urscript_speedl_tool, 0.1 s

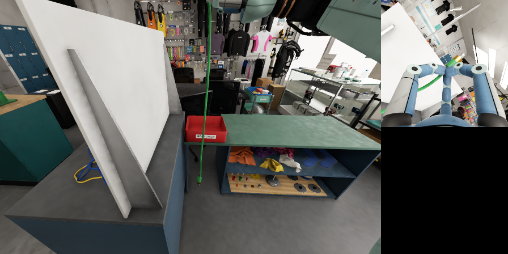R 29 -99 406, -95 -17 25, 30 -51 81, 1, tips 0 -5 134, 6 6 129, -7 11 134. Base. Head -17 32. Camera 562, 0 53 85, 100 0 0

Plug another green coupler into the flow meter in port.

speedl(in_tool([0.000, 0.000, 0.000, 0.00, 0.00, 0.00]), a=5)
rq_move(231)
set_thumb([0.000, 0.000, 0.000])
set_index([0.000, 0.000, 0.000])
set_middle([0.000, 0.000, 0.000])
set_base([-0.099, 0.149, -0.23])
set_head([0.00, 0.00])
